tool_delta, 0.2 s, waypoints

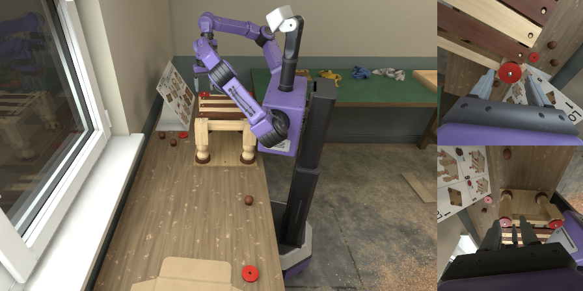R -58 543 1459, 1 95 -33, 98 6 21, 40. L -75 623 1337, 0 100 0, -97 0 -24, 66. Base. Camera 897, 0 60 80, 100 0 0

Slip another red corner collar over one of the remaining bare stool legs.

R500500500 L505501484500500500500 B500500500
